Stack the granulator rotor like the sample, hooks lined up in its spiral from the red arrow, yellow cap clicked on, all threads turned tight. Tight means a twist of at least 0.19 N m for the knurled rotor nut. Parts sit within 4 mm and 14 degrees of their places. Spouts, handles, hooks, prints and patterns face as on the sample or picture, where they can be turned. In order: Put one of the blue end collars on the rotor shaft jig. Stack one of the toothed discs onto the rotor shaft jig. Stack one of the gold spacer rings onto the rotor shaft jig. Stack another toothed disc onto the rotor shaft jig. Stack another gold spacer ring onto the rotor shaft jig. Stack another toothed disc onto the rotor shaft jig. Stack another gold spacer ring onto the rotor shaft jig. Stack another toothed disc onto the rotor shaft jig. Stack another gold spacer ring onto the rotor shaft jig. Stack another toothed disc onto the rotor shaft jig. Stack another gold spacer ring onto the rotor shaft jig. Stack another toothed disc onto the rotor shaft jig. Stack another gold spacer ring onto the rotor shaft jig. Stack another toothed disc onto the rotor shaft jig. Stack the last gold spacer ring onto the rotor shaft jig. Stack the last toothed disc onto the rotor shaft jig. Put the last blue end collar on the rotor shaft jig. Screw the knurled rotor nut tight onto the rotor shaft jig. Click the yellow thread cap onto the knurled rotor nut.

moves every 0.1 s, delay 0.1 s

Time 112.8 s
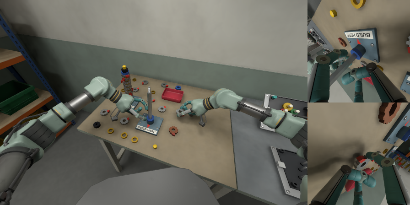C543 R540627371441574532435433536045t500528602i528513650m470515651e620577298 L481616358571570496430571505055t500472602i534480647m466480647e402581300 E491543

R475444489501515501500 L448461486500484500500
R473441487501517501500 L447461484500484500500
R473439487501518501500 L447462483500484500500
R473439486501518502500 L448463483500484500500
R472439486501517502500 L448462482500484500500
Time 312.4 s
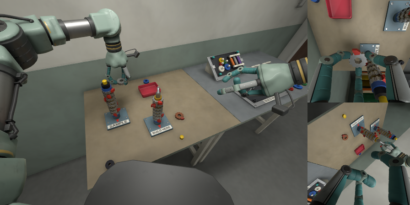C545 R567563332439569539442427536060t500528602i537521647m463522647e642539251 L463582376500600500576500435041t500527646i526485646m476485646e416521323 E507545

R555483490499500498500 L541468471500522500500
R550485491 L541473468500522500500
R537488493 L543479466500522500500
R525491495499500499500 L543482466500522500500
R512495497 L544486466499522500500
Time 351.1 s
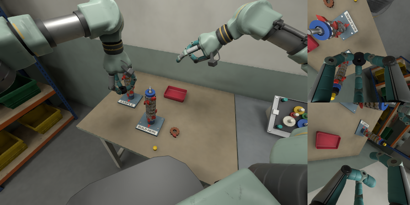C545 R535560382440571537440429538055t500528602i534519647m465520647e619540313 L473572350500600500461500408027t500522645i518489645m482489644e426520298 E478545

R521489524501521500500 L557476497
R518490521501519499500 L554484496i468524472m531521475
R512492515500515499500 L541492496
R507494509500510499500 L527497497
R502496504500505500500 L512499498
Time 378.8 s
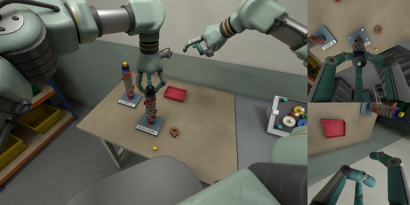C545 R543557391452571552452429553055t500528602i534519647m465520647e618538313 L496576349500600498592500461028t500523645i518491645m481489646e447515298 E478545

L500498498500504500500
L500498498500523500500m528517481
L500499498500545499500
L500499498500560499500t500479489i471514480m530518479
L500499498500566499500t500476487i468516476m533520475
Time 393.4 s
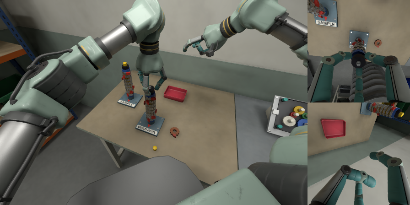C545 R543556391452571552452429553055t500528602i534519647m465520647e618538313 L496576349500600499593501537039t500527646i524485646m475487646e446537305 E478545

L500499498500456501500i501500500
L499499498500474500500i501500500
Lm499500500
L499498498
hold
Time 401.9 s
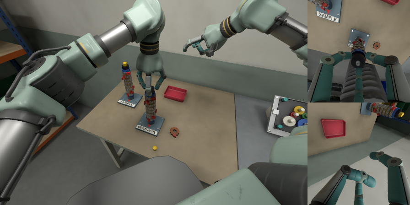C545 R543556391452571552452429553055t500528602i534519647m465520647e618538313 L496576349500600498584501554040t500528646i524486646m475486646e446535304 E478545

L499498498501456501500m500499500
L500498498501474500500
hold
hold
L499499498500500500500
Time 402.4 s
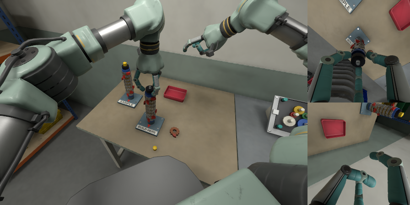C545 R543556391452571552452429553055t500528602i534519647m465520647e618538313 L496576349499600499557501582042t500529646i525485647m475485646e445531304 E478545

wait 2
Lt500495500i496503500m504502500
hold
Lt500495500i495503500m504502500
Lt500495500i498501500m504502500
Li500500499m504502500
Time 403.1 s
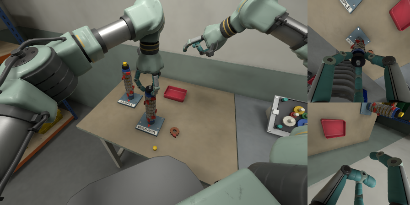C545 R543556391452571552452429553055t500528602i534519647m465520647e618538313 L496576349499600499557502582033t500523647i522487647m479488647e445531304 E478545

Lt500499500i498501499m500501500
Lt500488494i482511491m515509492
Lt500479489i471517483m526515484
L499499498500510500500
L500498498500529499500i474516484
L500498498500546499500i475516485m524514485
L500498498500555499500
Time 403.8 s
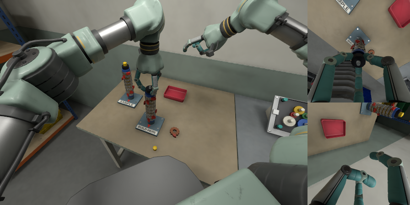C545 R543556391452571552452429553055t500528602i534519647m465520647e618538313 L496576349500600498572501569028t500521646i520487646m481489646e445534304 E478545

L500498498500546499500t500478488i472518482m527516482
L500498498500528500500t500481490i476516485m524514485
Lt500480490i475517484m525515484
Lt500477488i472519481m529516481
Lt500480490i474518484m526515484
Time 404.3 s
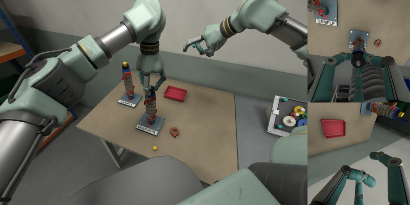C545 R543556391452571552452429553055t500528602i534519647m465520647e618538313 L496576349499600499597501526028t500521646i520487646m481489646e446538305 E478545

Lt500477488i471520481m529517481
Lt500488495i484511492m516509492
Lt500499500i499500500m500501500
Lt500501500i501499500m499499500
Lt500503500i502499500m498499500
Lt500504499i502499499m498499499
Lt500505500i503499500m496499500
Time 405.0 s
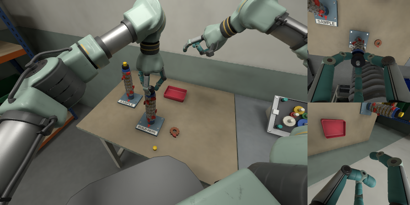C545 R543556391452571552452429553055t500528602i534519647m465520647e618538313 L496576349499600498596501526034t500523646i522485647m479487646e446538305 E478545

Lt500505500i504499500m496499500
Li502500500
L499499499500490500500
L499499499500473500500
L499498498500457500500
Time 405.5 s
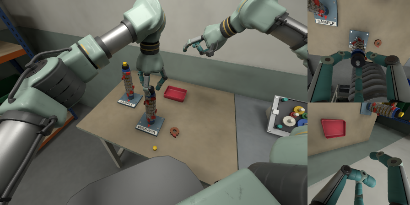C545 R543556391452571552452429553055t500528602i534519647m465520647e618538313 L496576349499600498595501532043t500529646i525485646m475486646e446537305 E478545

L499498498501448501500
L499498498501456501500
L499498498500473500500
hold
L499499498
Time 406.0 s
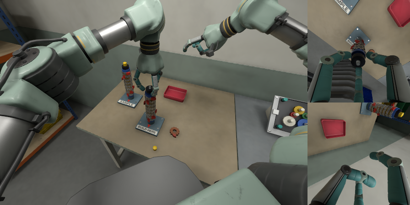C545 R543556391452571552452429553055t500528602i534519647m465520647e618538313 L496576349499600498560502580043t500529646i525485646m475486646e445531304 E478545

hold
hold
hold
Lt500497500i497502500m503501500
Lt500493500i494504500m506503500
Lt500493498i490506496m510506496
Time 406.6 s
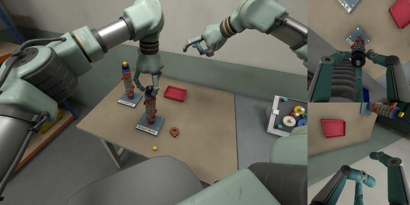C545 R543556391452571552452429553055t500528602i534519647m465520647e618538313 L496576349500600498560502580040t500527646i524486646m476486646e445532304 E478545

Lt500499500i498501500m501501500
Lt500499500i498502499m501501500
Lt500486495i482511491m517510492
Lt500474487i468519479m531518480
Lt500478488i471516481m528516482
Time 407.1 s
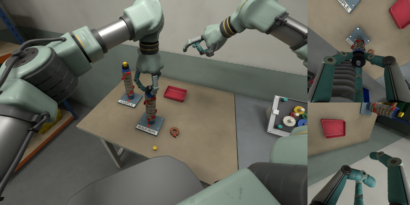C545 R543556391452571552452429553055t500528602i534519647m465520647e618538313 L496576349500600498560502580028t500521645i520489645m481489645e445532304 E478545

L500498498501503500500t500479489i472515482
L500498498501520500500
L500498498500538500500
L500498498500552499500
L500498498500553499500t500477487i469517478m531518478
L500498498500538499500t500474484i466519474m534519474
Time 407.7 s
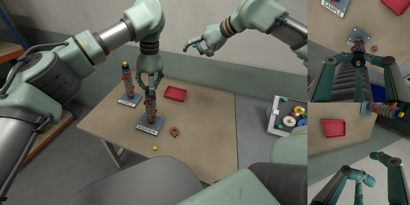C545 R543556391452571552452429553055t500528602i534519647m465520647e618538313 L496576349500600498589501546028t500521645i519489645m481489645e446537304 E478545

Lt500471482i463521470m537521470
hold
Lt500476487i468518478m532518477
Lt500481490i473515483m528516482
Lt500484492i477513487m523513486
Lt500494498i492505497m509505497
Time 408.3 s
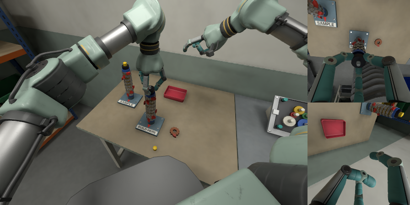C545 R543556391452571552452429553055t500528602i534519647m465520647e618538313 L496576349500600498597501523030t500522645i520488646m480489646e447538305 E478545

Lt500501500i501500500m499500500
Lt500502500i501499500m499499500
Lt500503499i502499499m498499499
hold
Lt500501500m499500500
hold
L499498498500497500500
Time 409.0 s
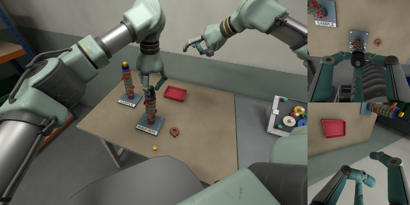C545 R543556391452571552452429553055t500528602i534519647m465520647e618538313 L496576349500600498597501523035t500525645i522487645m477487646e446538305 E478545

L499498498500482500500
L499498498501464501500
L499499498501451501500
L499499498501450501500
L499499498500464500500t500501500i500499500m499499500
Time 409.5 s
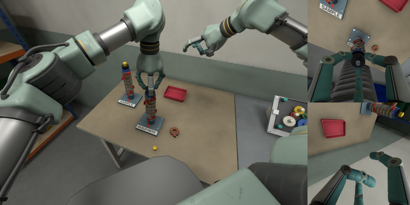C545 R543556391452571552452429553055t500528602i534519647m465520647e618538313 L496576349499600499574501567036t500525645i523487645m477487646e445533304 E478545

Lt500503501i501499501m498499500
Lt500503501i502499501
Lt500503501i502499501m498499501
Lt500502501
Lt500497501i498502501m502501501
Li497502500m504502500
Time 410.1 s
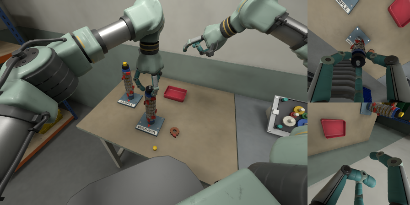C545 R543556391452571552452429553055t500528602i534519647m465520647e618538313 L496576349500600498563502578042t500528646i524486646m475486647e445532304 E478545

Lt500495500i496502500m505502500
Lt500494500i496502500m505502500
Li499501500m504503500
Lt500494497i493504497m507504497
Lt500484492i480512489m519511489
Lt500481489i475514485m523514485
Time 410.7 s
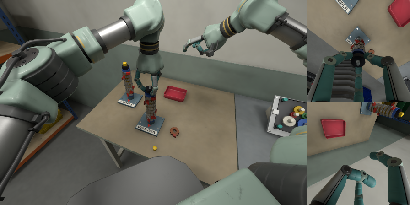C545 R543556391452571552452429553055t500528602i534519647m465520647e618538313 L496576349500600498563502578030t500523647i521488646m481489647e445532304 E478545

L499498498500503500500t500482491i477513487m521512487
L499497498500519500500t500482491i476513487m522513487
L499497498500538499500t500480490i474515485m525514485
L499497498500551499500t500479490i474516484m526513484
L499497498500553499500i475517484
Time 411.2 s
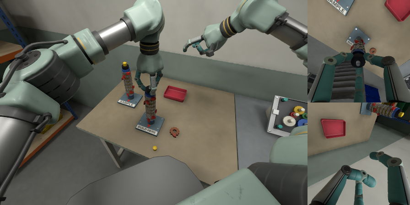C545 R543556391452571552452429553055t500528602i534519647m465520647e618538313 L496576349500600498582501557028t500521646i519487646m480490646e445536304 E478545

L499497498501538500500i476517484
Lm527512484
hold
Lt500480490i477516485m526511485
hold
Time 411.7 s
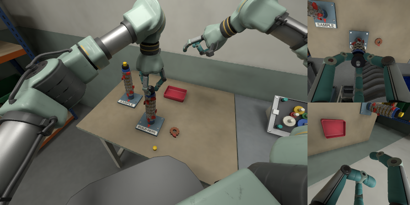C545 R543556391452571552452429553055t500528602i534519647m465520647e618538313 L496576349499600499598501519028t500521646i519488646m481490646e446539305 E478545

Lt500484493i481513489m521509489
Lt500494498i493505497m508503497
Lt500501500i501500500m499500500
Lt500502500i502499500m499499500
Lt500503500i503498500m498499500
Lt500503500i503498500m497498500
Lt500504500i503499500m497497500
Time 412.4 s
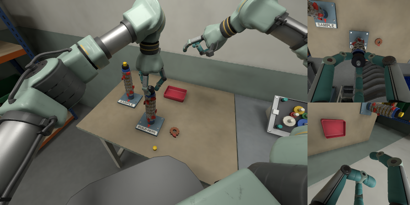C545 R543556391452571552452429553055t500528602i534519647m465520647e618538313 L496576349499600499598501520035t500525647i522486646m477489647e446538305 E478545

L500499498
Lt500502500i502500500
Lm499499500
L499499498500497500500
L499499498500482500500
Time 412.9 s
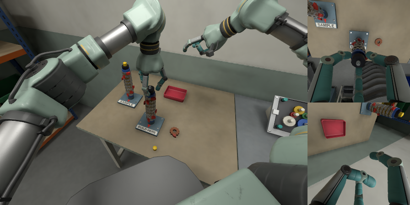C545 R543556391452571552452429553055t500528602i534519647m465520647e618538313 L496576349499600499598501520042t500529647i525485646m475486647e446538305 E478545

L499499498500464500500
L499498498500451500500
L499498498500450500500
L499498498500464500500
hold
